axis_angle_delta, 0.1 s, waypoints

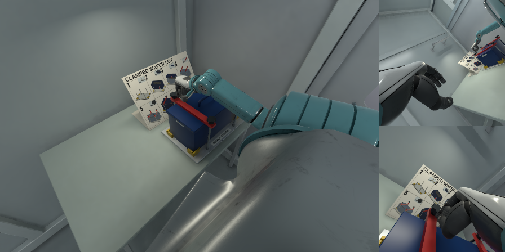R 489 -516 950, 34 -3 -94, 88 -35 33, 0, tips 21 44 80, 17 46 124, 6 43 75. L 297 290 1036, 40 -51 -76, -52 56 -64, 40, tips 15 -20 124, 22 -74 125, 4 -74 125. Base. Head -54 49. Camera 96 -63 1415, 39 -53 -75, -81 -59 0

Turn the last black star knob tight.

right position: -0.1 0.3 0.2; rotation: 0.97 -0.10 0.24 0.2; thumb: 0.0 0.0 0.0; index: 0.0 0.2 0.1; middle: 0.0 0.0 0.0
left position: 0.1 0.0 0.0; rotation: -0.02 1.00 -0.08 0.5; gripper: 4.0; thumb: 0.0 0.0 0.0; index: 0.0 0.0 0.0; middle: 0.0 0.0 -0.1
base: 0.0 0.0 0.0
head: 0.5 0.0
